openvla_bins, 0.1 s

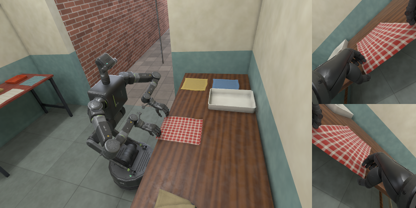R 0 236 1324, 42 77 47, 88 -23 -41, 44, tips 15 17 124, 21 76 125, 4 77 125, -13 77 122, -27 79 109. L 69 103 1490, 40 81 43, -82 11 57, 44, tips 15 -18 124, 21 -76 126, 4 -77 125, -13 -77 122, -28 -79 109. Base. Camera 986, -13 -80 -58

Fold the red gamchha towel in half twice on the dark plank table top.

128 129 128 127 137 120 118 128 128 128 128 128 128 128 128 128 128 128 128 128 128 128 128 129 129 121 131 120 116 128 128 128 128 128 128 128 128 128 128 128 128 128 128 128 128 128 128
